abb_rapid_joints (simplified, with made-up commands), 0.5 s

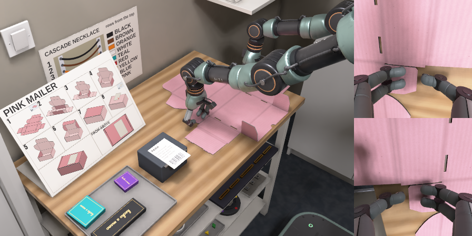R joints 38 -4 34 3 -70 -88, 588 -165 10, 2 12 -99, 0 99 12, 24, tips 0 -22 130, 12 20 130, -12 20 130. L joints 39 -5 32 4 -69 -89, 590 160 10, 2 -13 -99, 1 99 -13, 24, tips 0 21 130, 12 -20 131, -12 -20 131. Torso joints 854. Base. Camera -62 987 927, 51 -56 -65, -75 -66 -1
T_ROB_R: MoveAbsJ [38.0,-4.4,33.9,3.3,-70.3,-88.5], v10, fine, tool0;
T_ROB_R: g_MoveTo 24.2;
T_ROB_R: Set_thumb [0.0,-21.5,129.5];
T_ROB_R: Set_index [11.5,19.9,130.4];
T_ROB_R: Set_middle [-11.5,19.7,130.0];
T_ROB_L: MoveAbsJ [39.3,-4.6,31.6,3.9,-69.3,-89.1], v10, fine, tool0;
T_ROB_L: g_MoveTo 23.9;
T_ROB_L: Set_thumb [0.0,21.3,129.5];
T_ROB_L: Set_index [11.5,-19.7,131.0];
T_ROB_L: Set_middle [-11.5,-19.7,130.7];
Set_torso [854.0];
Set_base [0.0,0.0,0.0];

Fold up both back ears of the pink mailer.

T_ROB_R: MoveAbsJ [41.3,-4.3,26.0,4.1,-66.8,-88.3], v80, fine, tool0;
T_ROB_R: g_MoveTo 24.0;
T_ROB_R: Set_thumb [0.0,-21.6,129.4];
T_ROB_R: Set_index [11.5,19.2,130.2];
T_ROB_R: Set_middle [-11.5,19.8,129.9];
T_ROB_L: MoveAbsJ [43.5,-4.6,21.8,4.6,-65.0,-88.9], v80, fine, tool0;
T_ROB_L: g_MoveTo 24.2;
T_ROB_L: Set_thumb [0.0,21.8,129.5];
T_ROB_L: Set_index [11.5,-19.8,130.9];
T_ROB_L: Set_middle [-11.5,-19.8,130.6];
Set_base [0.1,-0.2,0.0];
